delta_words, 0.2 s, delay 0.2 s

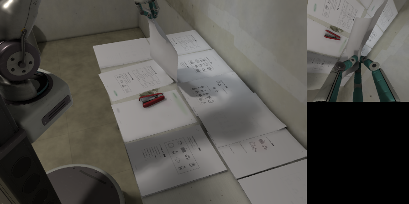R -2 413 884, 30 91 28, 86 -38 35, 0, tips 0 -7 125, 5 3 125, -6 4 124. Camera 776, 0 69 73, 100 0 0

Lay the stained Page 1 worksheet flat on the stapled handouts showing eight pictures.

R right 54 up 2 near 86 tipnear 3 cw 3 tipright 2t500509495i492496496m508495495
